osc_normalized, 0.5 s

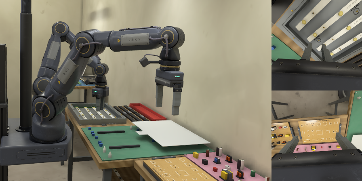R 387 -618 258, 0 0 -100, 0 100 0, 110. L 376 192 74, 0 1 -100, 71 70 1, 28. Base. Camera -70 -1522 465, 35 92 -15, 94 -35 6

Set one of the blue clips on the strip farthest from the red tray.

[0.000, 0.000, 0.000, 0.000, 0.000, 0.000, -1.00, -0.245, -0.436, -0.019, -0.001, -0.003, 0.539, 0.50, 0.000, 0.000, 0.000]
